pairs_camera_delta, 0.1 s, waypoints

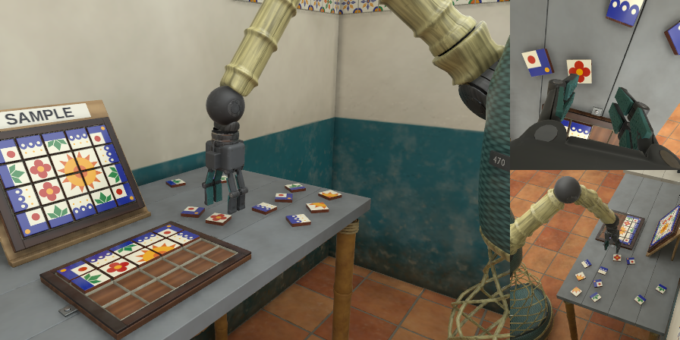R -74 75 954, -3 95 31, 77 22 -60, 64. Base. Camera 410, -1 -96 -28

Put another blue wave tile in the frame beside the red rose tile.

position x=+59 y=-16 z=+66 rotation rx=+1.7 ry=-1.3 rz=+0.7
